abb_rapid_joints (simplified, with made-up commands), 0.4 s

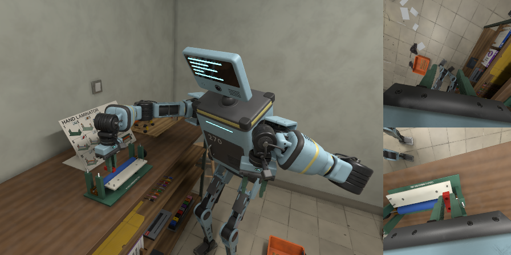R joints 120 18 -82 53 -92 100 -77, 648 -173 168, 0 0 -100, 92 39 0, 15. L joints 126 71 -76 123 107 -108 -94, 380 338 221, 0 0 -100, 51 -86 0, 48. Torso joints 419. Base. Camera 969 600 719, -65 -64 -41, -71 70 5
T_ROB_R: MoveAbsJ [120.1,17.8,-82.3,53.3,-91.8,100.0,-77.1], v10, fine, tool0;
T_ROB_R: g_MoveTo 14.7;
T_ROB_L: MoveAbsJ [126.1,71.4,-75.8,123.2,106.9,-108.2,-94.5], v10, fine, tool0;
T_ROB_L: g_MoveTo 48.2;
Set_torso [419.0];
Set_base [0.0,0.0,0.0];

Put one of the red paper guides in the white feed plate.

T_ROB_R: MoveAbsJ [116.0,18.9,-83.5,55.5,-93.5,95.9,-76.7], v150, fine, tool0;
T_ROB_R: g_MoveTo 0.2;
Set_base [0.0,-0.1,0.0];
